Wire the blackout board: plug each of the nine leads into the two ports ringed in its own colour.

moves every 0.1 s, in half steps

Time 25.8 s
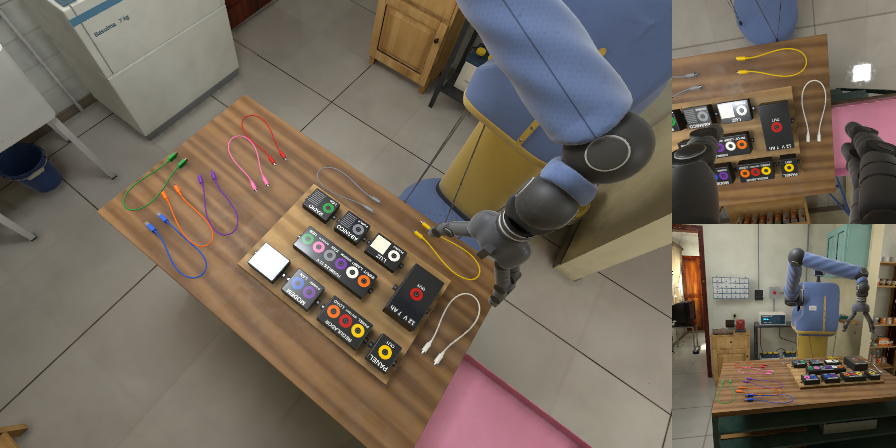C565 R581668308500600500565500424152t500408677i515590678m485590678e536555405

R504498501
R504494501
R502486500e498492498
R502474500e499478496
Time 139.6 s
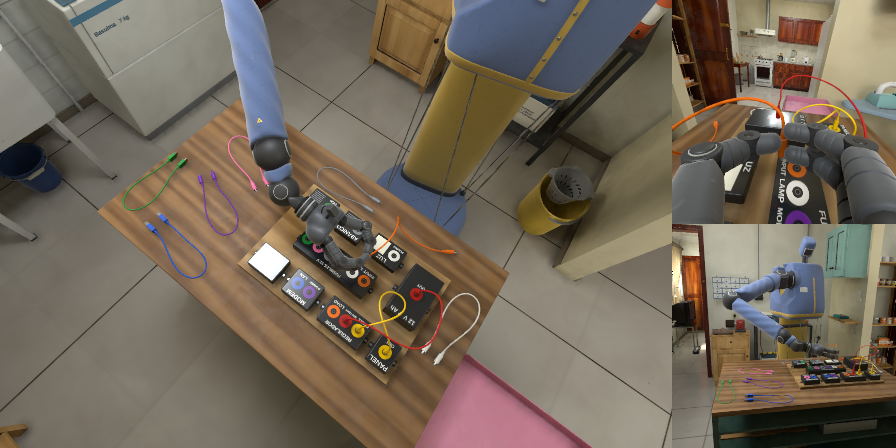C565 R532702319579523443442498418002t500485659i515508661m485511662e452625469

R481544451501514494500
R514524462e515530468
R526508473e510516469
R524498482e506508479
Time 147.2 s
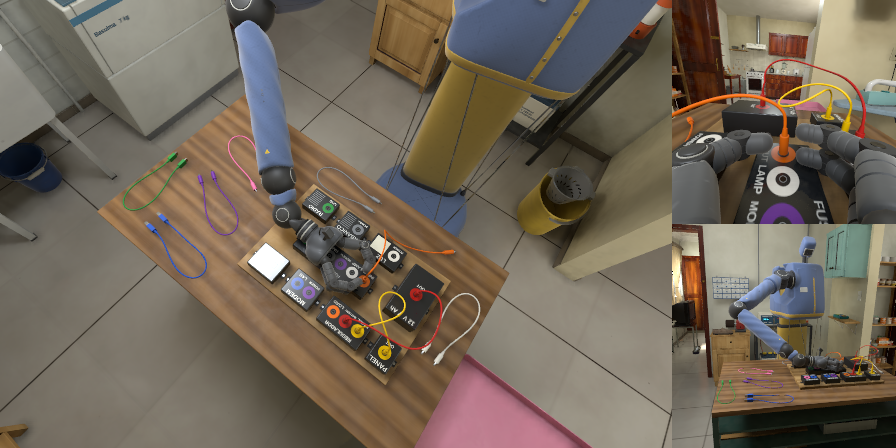C565 R534714312578512439439499421026t500476658i515522660m485525660e458641462

R477498522500500500500m500499501
R467490530498500502500m500498500
R463472533494498507500m500497499
R468442526484496519500e478448528
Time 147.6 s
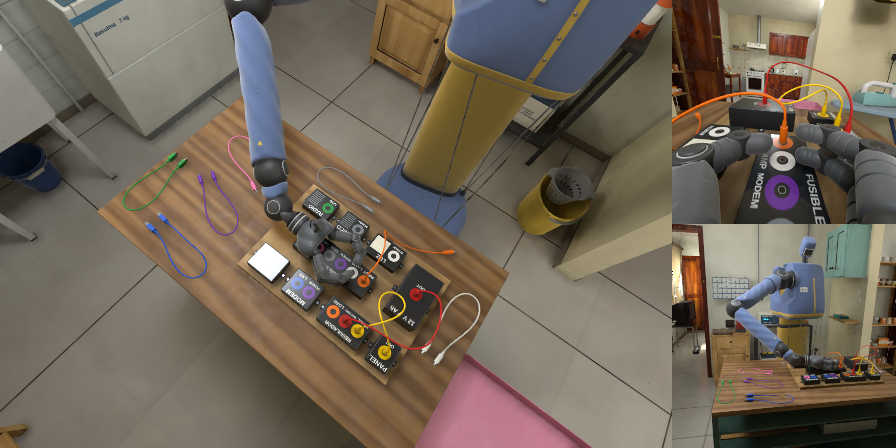C565 R527712317578513439439496421025t500476658i515522660m485524661e456638468

R484416517473494531500e475434523
R502396509464488546500e477432524
R523392507456480554500e479428514
R549402510451472561500
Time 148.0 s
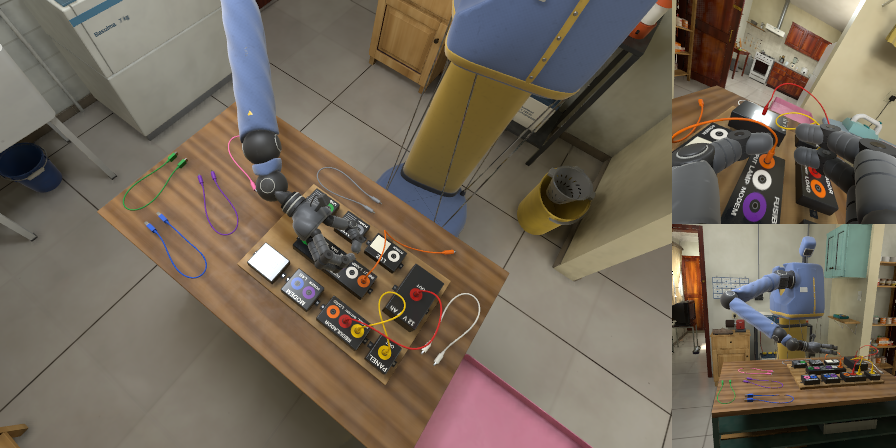C565 R526693319578521441453458423025t500476658i515522660m485523661e451622473

R574430515452466564500
R600454520452458564500
R620476524452452564500e499442436
R629492526453446560500
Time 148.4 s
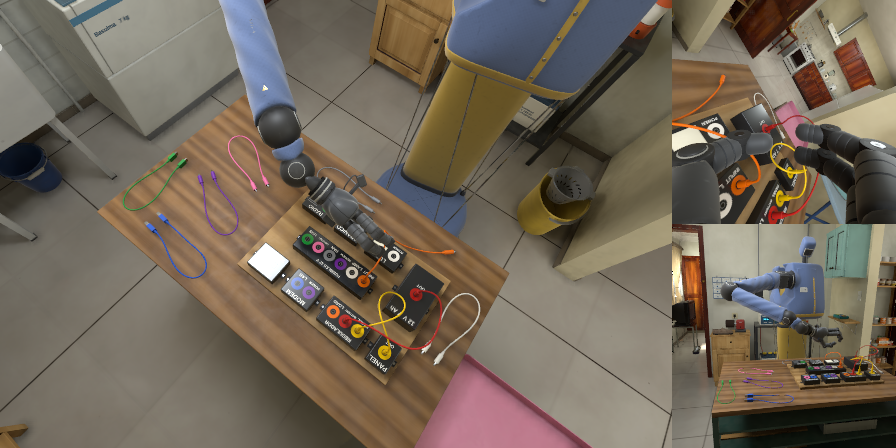C565 R542684323579536451495424435025t500476658i515522660m485523661e449609466

R629496526453442558500
R629496528452436557500
R623494527452432556500e526440385
R619494526455430552500e535430377
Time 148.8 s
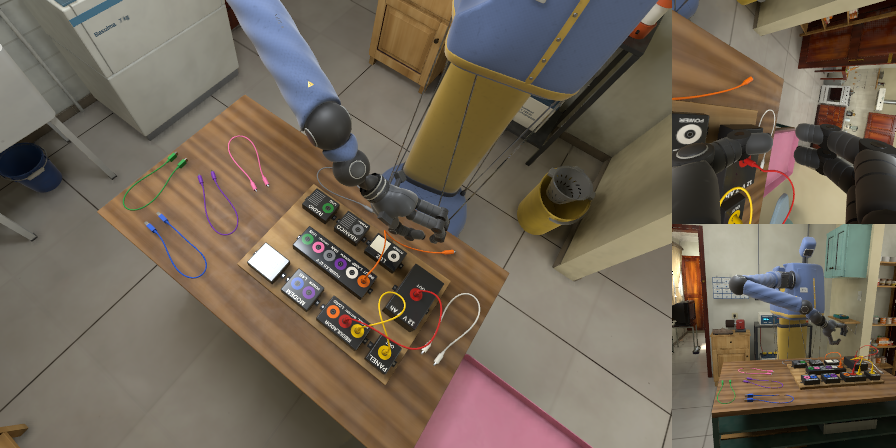C565 R569684329577555468550417476025t500476658i515522660m485523661e452598445

R616496524455428550500e547428371
R612496523454426548500e555424370
R603500523456424546500
R588508520458422547500
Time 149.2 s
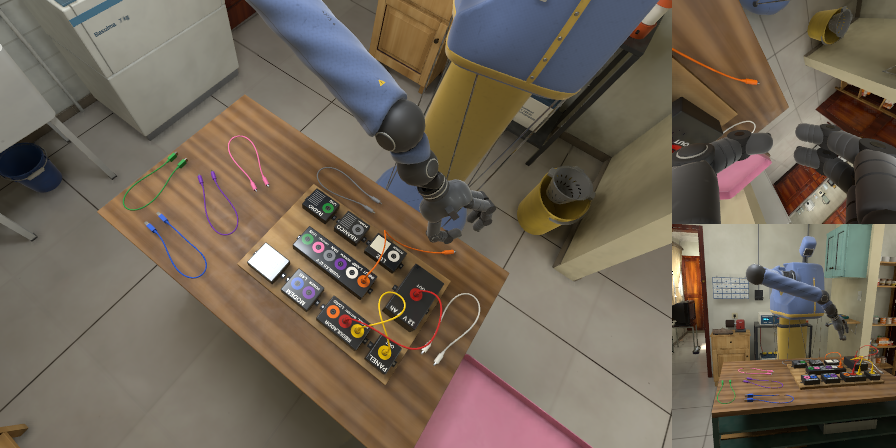C565 R595684335564575486572446543025t500476658i515522660m485523661e464583418

R570520516462422545500e586424377
R551542512466420544500e600430378
R533562507470422545500e605442385
R516580503477424544500e606478393
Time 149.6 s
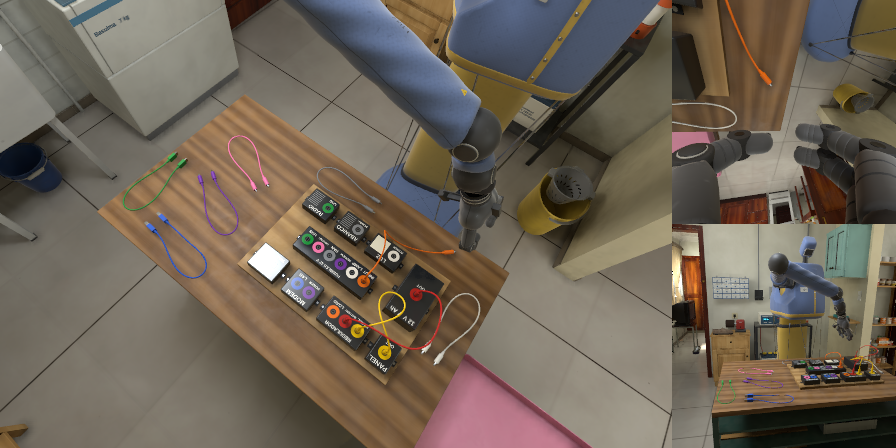C565 R604691338546589495550479584025t500476658i515522660m485523661e484569392

R507588504481426545500e600514402
R504590503488434538500e598522412
R504580503493444533500
R504556501496466522500
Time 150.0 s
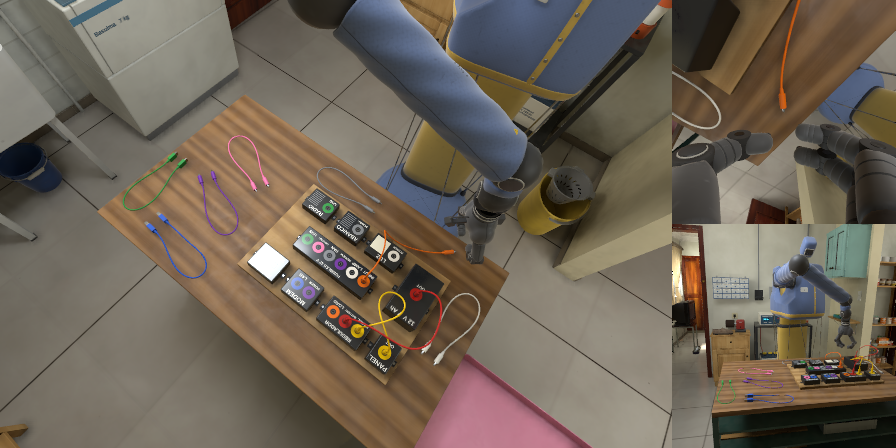C565 R605710338520598501503499600025t500476658i515522660m485523661e505570373

R505536503498484512500
R501516504
hold
hold
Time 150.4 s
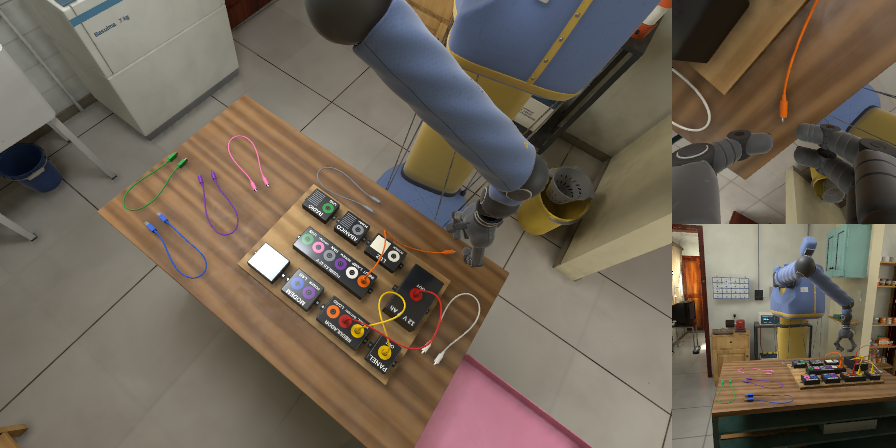C565 R604717338512599501491500600025t500476658i515522660m485523661e510572370

hold
hold
hold
hold
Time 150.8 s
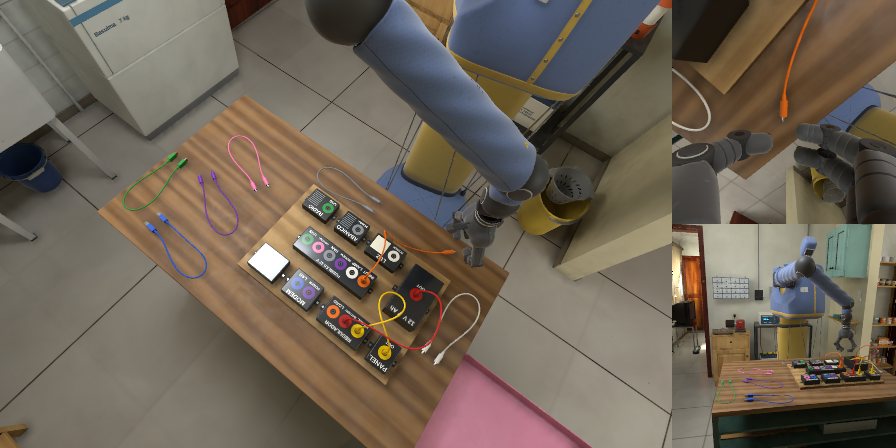C565 R605717338512599501491500600025t500476658i515522660m485523661e510572369

hold
hold
R496510499
R486522499500498500500
R474526497500496500500
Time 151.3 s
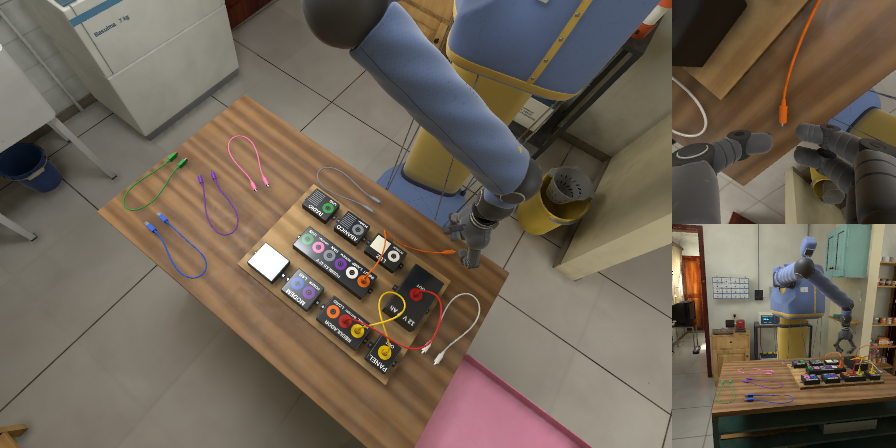C565 R603720338512599501491500600025t500476658i515522660m485523661e509574370

R466524495500496500500
R470522496500496502500
R480522498
R494522499e500512498
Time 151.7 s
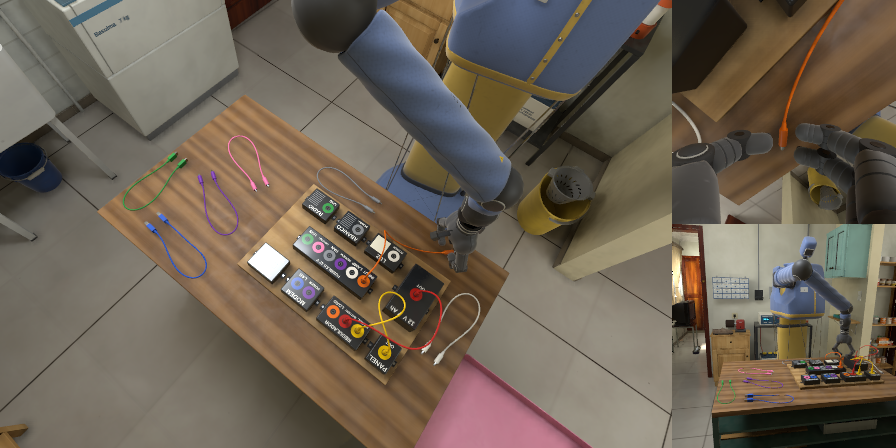C565 R596726337511599502488500599025t500476658i515522660m485523661e506577371

R500522500
R502518500
R502512500
R502508502
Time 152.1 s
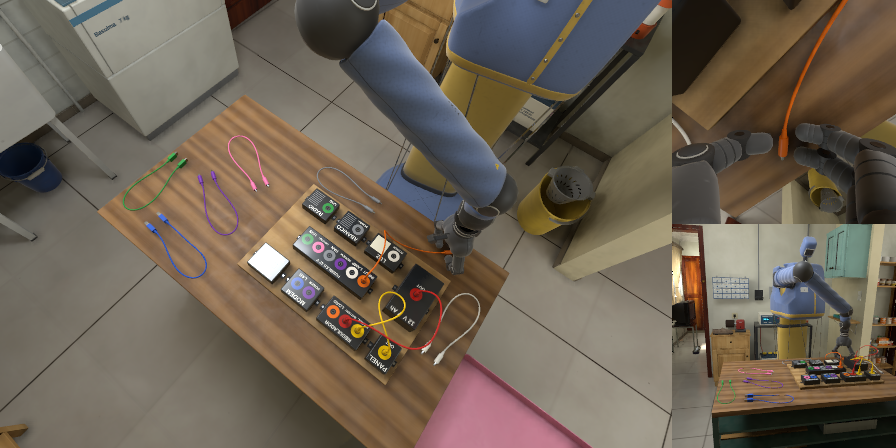C565 R596730337511599502488500599025t500476658i515522660m485523661e507579371

R504506503
R504504501
hold
hold
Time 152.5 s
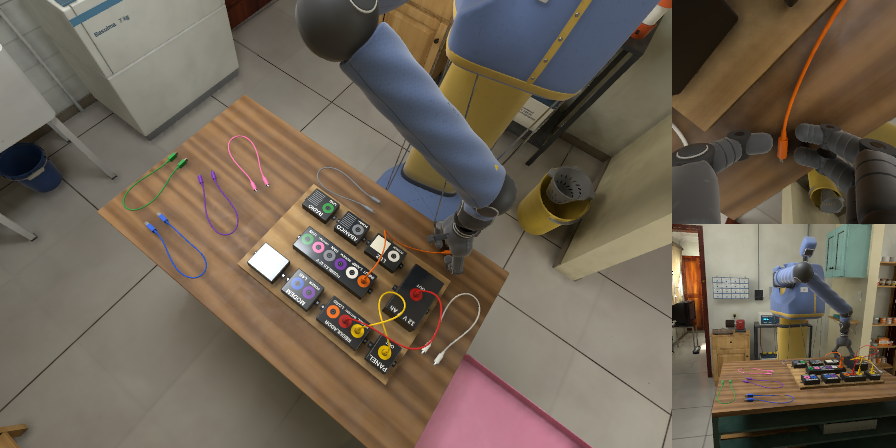C565 R596730337511599502488500599024t500476658i515522659m485523661e507580370

Rt500504501i500497501m500495500
R502500500i500496501m500494500
Rt500504500i500496501
Rt500504500i500496501m500494500
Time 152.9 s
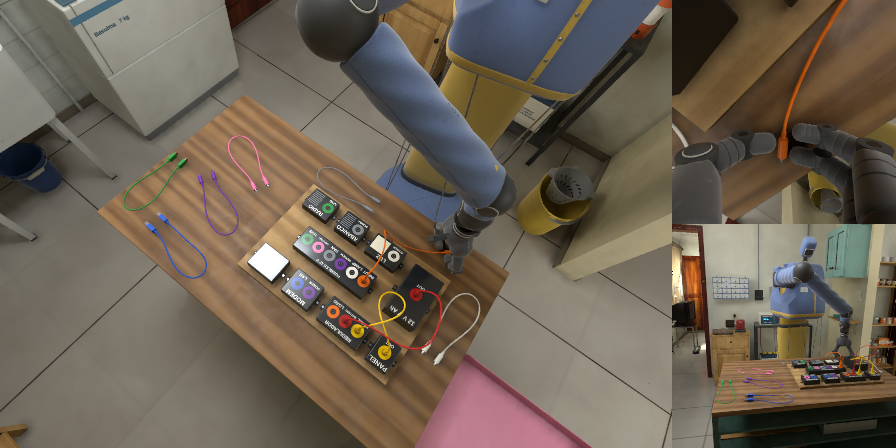C565 R596731337511599502488500599016t500480659i515518659m485518661e507580370

Ri500496501m500494500
Rt500503500i500496501m500494500
Rt500504500i500496501m500494500
Rt500504500i500496501m500494500
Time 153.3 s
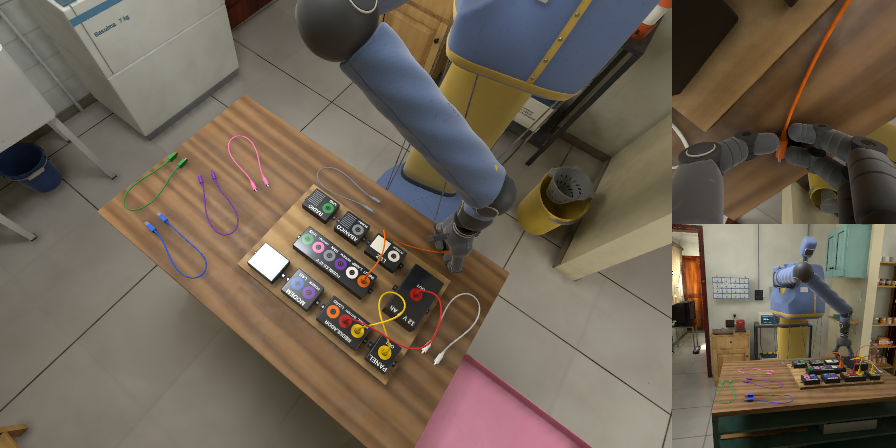C565 R596731337511599502488500599008t500483659i515514659m485512661e507580370

Rt500500499i500496500m500499499
R504502501i500496500
Rt500499499i500495500
hold
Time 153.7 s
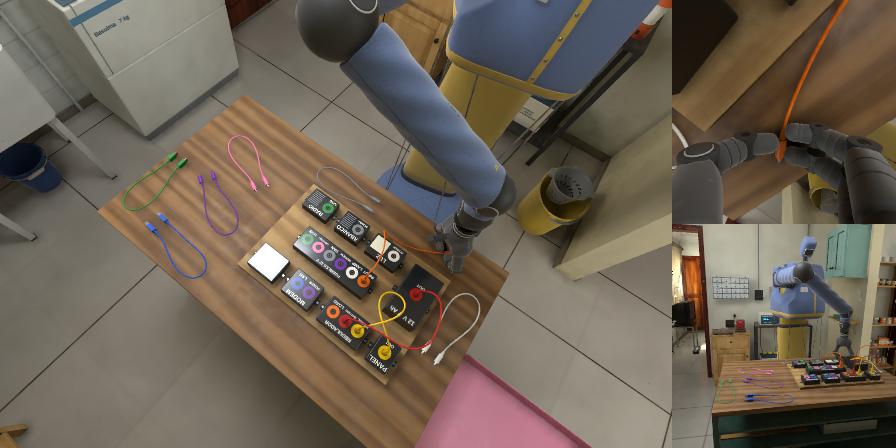C565 R596731337511599502488500599006t500482659i515510659m485511660e507580370

Ri500496501
R502502500t500505498i500499499m500497498
Rt500512494i500494496m500491495
Rt500517490i500489494m500487493
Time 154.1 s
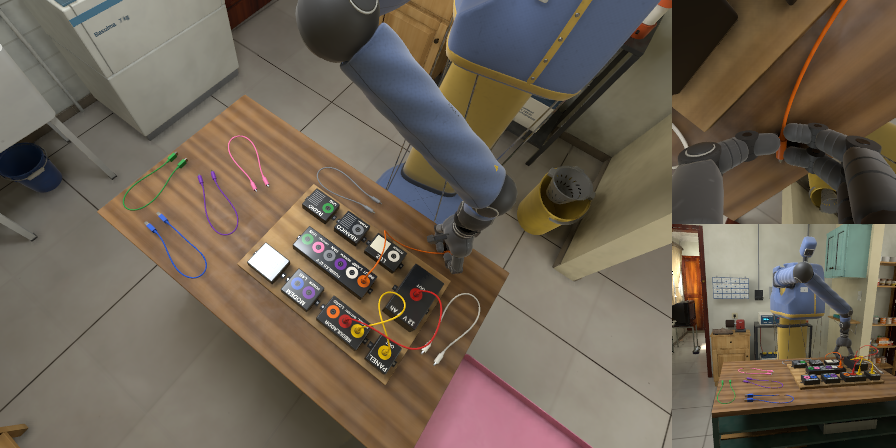C565 R596731337511599502488500599003t500484658i515509659m485511659e507580370

Rt500513492i500491495m500489494
Rt500512493i500491496m500489495
Rt500513493
Ri500490495
Rt500514492m500488494
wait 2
R502490502t500515491i500488494m500486493
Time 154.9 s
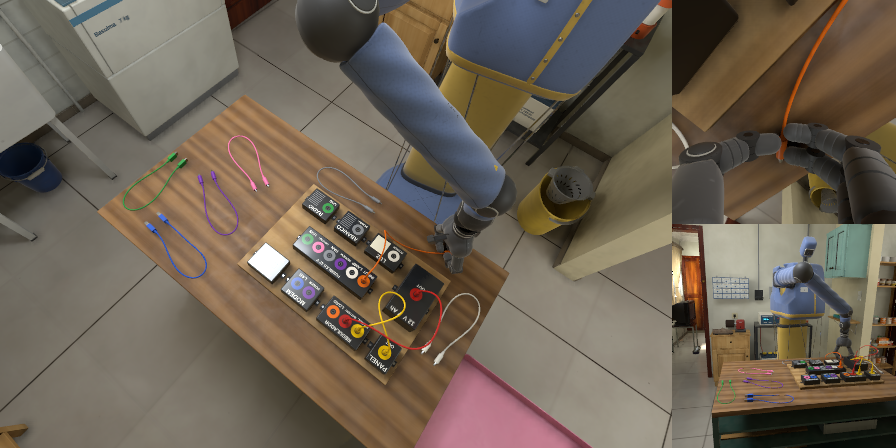C565 R596731337511599502488500599002t500485658i515509659m485511660e507580370

R502476502
R502448500498500498500t500516490i500487493m500485492
R502424500499504496500t500515491i500489494m500487493
R498404500500522490500t500514492e448452545
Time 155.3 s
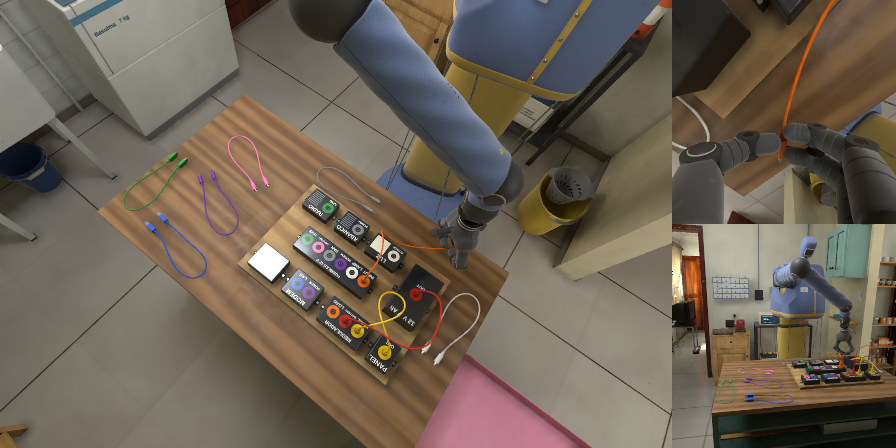C565 R596719337514599501491501600002t500485659i515508659m485510660e504574373

R490394498502544480500t500515491e425462568
R475396493508564471500t500517490i500488493m500485492
R462410486515576466500t500518488i500486492m500484491
R449428481522584462500t500519487i500485491m500483490e386534618
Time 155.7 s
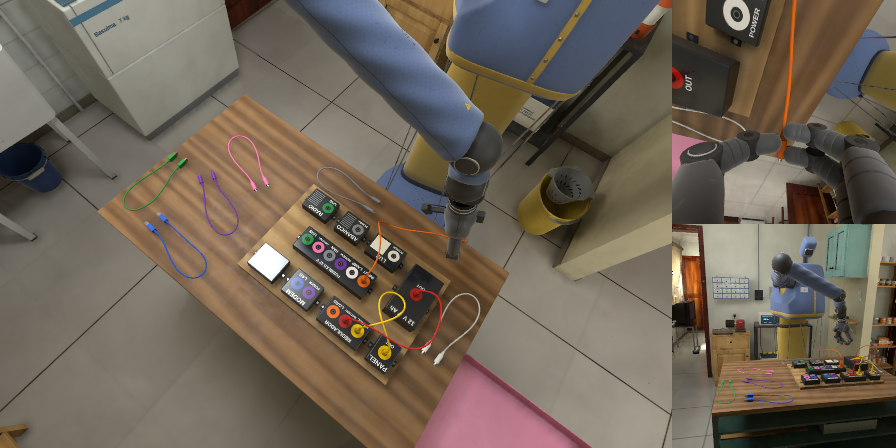C565 R591698335533594496538491592001t500485659i515508659m485510661e484570392

R440448475524586460500e396546620
R428464471527588459500
R422478472531586457500
R415488468536586454500
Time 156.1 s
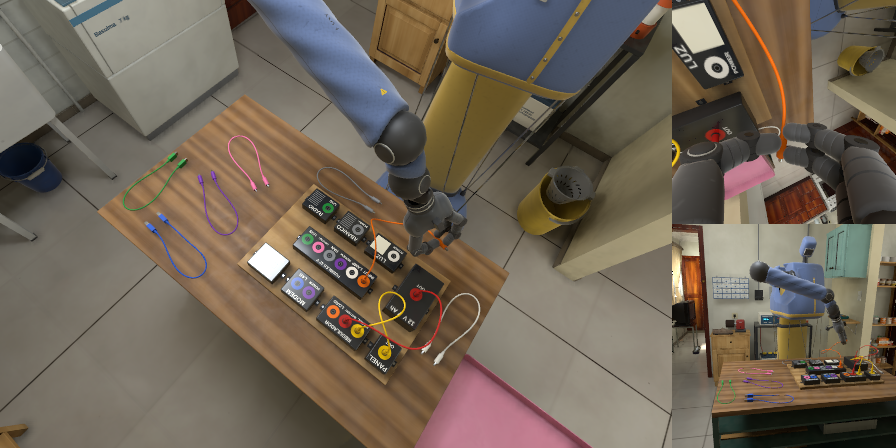C565 R575691328554583487577457548001t500485659i515508659m485510661e465581416

R411496467540584453500e441574608
R411500467543582452500
R409500467545578452500
R405502466547576448500
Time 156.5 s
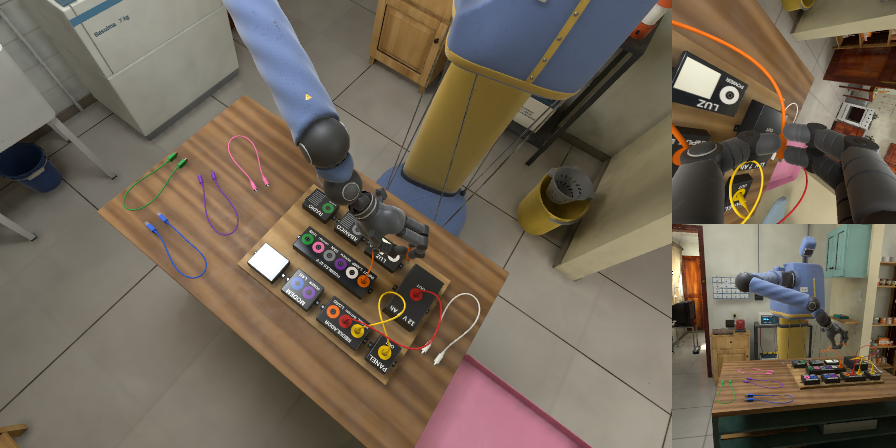C565 R558690322568569476569429491001t500485659i515508659m485510661e455596438

R405500464548572446500
R401502464548570444500e486566571
R399500463548566443500e492562562
R397500463551562439500e497566553
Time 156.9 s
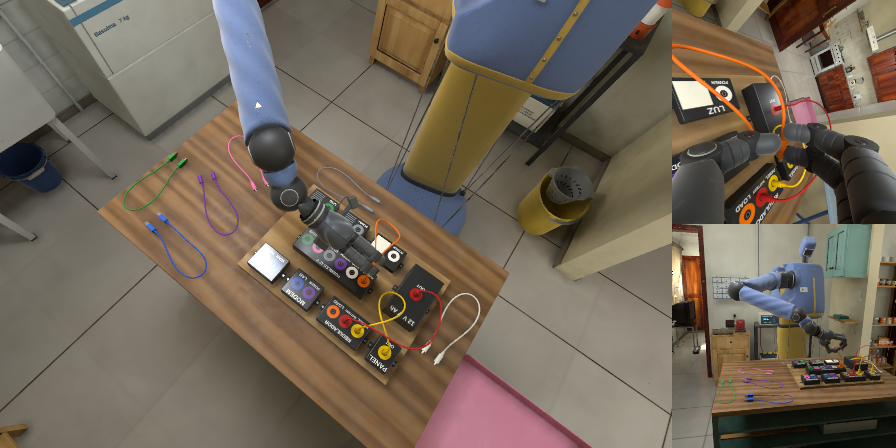C565 R534690312577549459512426433001t500485659i515508659m485510661e452609453

R393500462552558437500e502568541
R396500460550552435500
R398502461548548434500
R411512467546540434500
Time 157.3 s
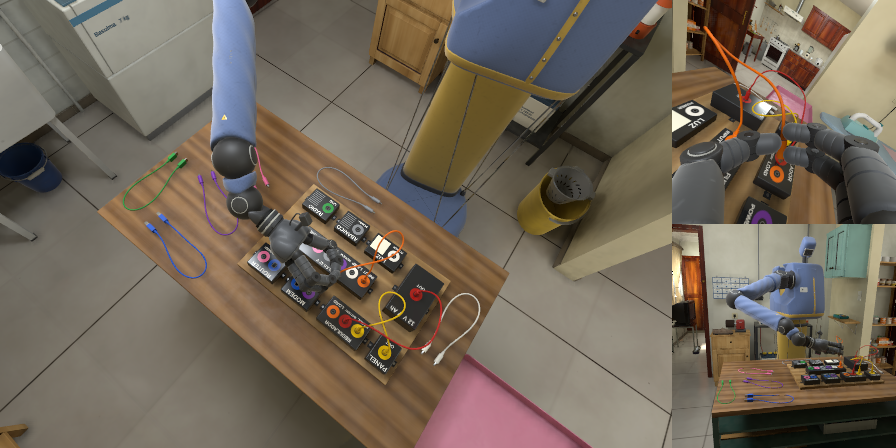C565 R511690304578530445456464418001t500485659i515508660m485510661e453623460

R432524472541532437500
R464546476528522451500
R497560477515512468500e531572476
R524562474506506483500e530558463
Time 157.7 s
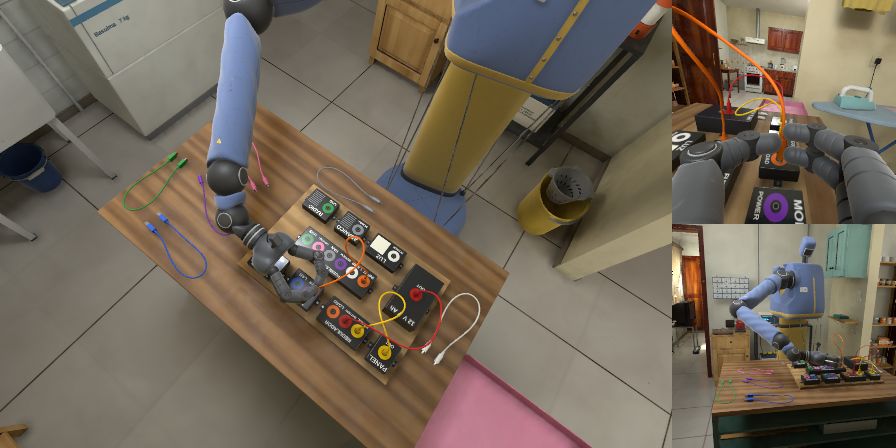C565 R504700298578516440440496420001t500485659i515508660m485510661e458639459

R543556470504502493500
R547538469t500518489i500487492m500484491
R542516472t500516490i500488493m500486492
R530504482
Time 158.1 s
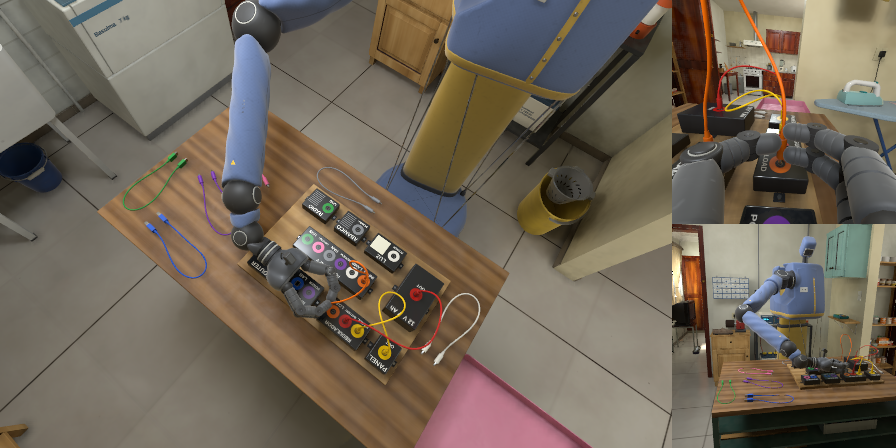C565 R512708292578515440439498421001t500485659i515508660m485510661e463646452

R520500490t500514491i500489494m500487493
hold
R506496499
hold
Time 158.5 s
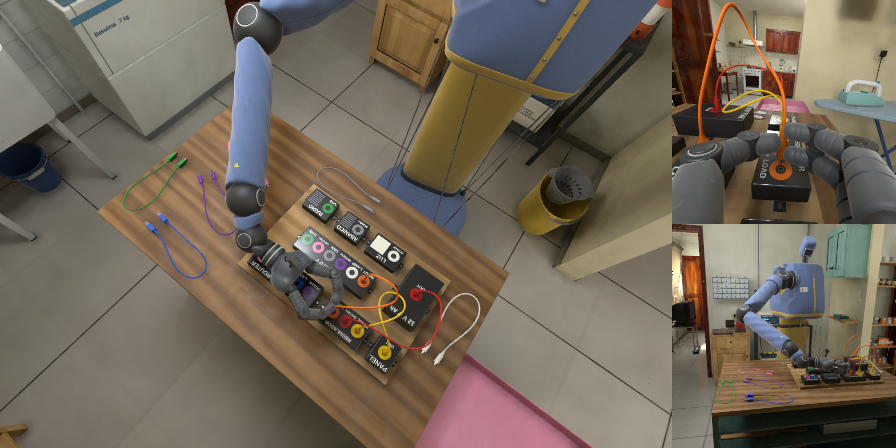C565 R514708291578515440439498421001t500485659i515508660m485510661e463646450

hold
hold
hold
R502498500
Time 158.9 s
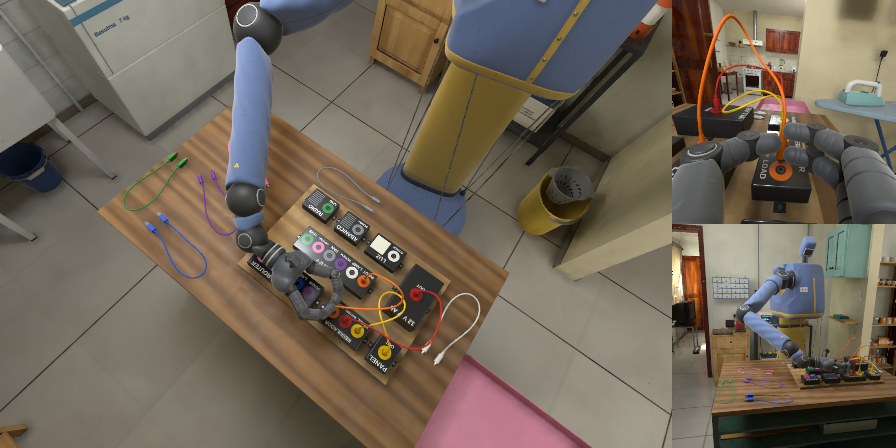C565 R514708291578515440439498421001t500485659i515508660m485510661e463646450

R502502500502500500500
R502506500506502501500
R502508500
R502508500
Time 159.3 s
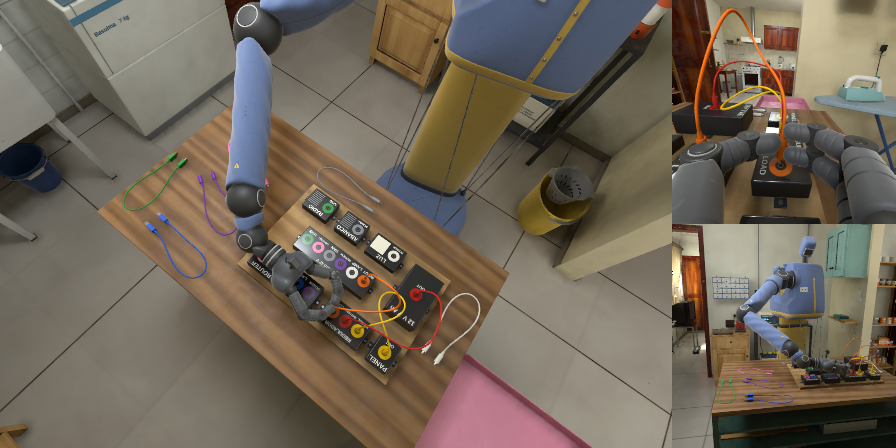C565 R514710291578517439438500421001t500485659i515508660m485510661e463646450

R504508501
R504508499
R507506497
R507506497
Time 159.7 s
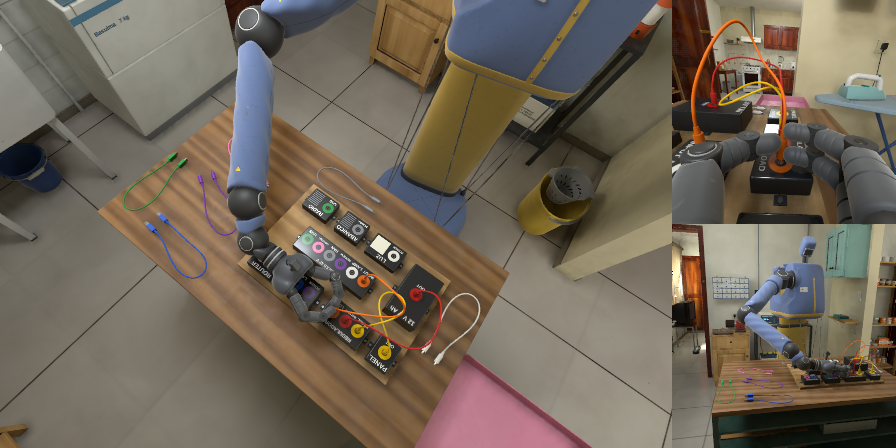C565 R515712290578517439438500421001t500485659i515508660m485510661e464648449

R506506499
R504508503t500515491
R502496502t500517489i500487492m500485491
Rt500518488i500486491m500484490
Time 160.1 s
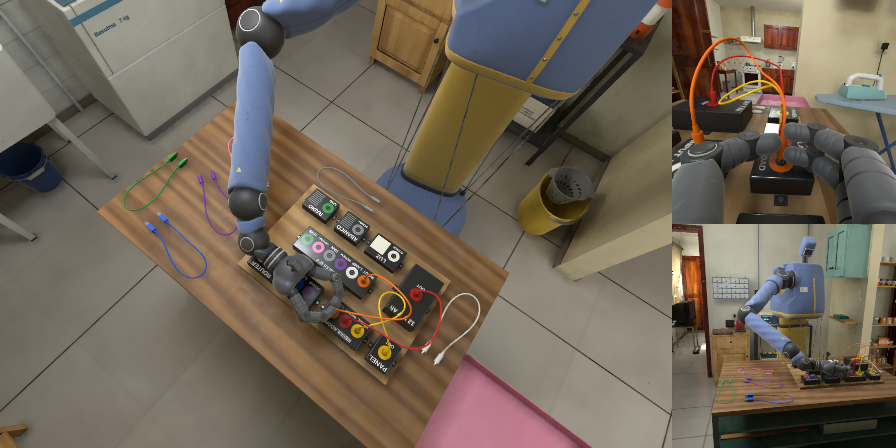C565 R515712290578517439438500421001t500485659i515508660m485510661e465648449

R502496500
hold
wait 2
Rt500516489i500487492m500485491
R502498502500500498500t500515491i500489493m500487493
